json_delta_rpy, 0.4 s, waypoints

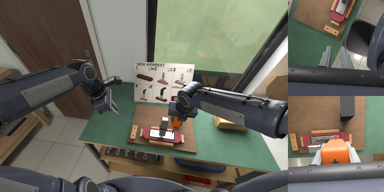R 406 -135 222, 27 -2 -96, -7 -100 0, 42. L 378 155 282, 8 -30 -95, -97 -25 0, 21. Base. Camera 53 5 718, 70 4 -71, 6 -100 0

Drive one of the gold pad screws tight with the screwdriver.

{"right": {"position": {"x": 0.1, "y": 0.0, "z": -7.9}, "rotation": {"roll": -0.1, "pitch": 0.2, "yaw": 0.2}, "grip": 0.29}, "left": {"position": {"x": 0.0, "y": -0.2, "z": 0.0}, "rotation": {"roll": -0.2, "pitch": 0.3, "yaw": 0.0}}}
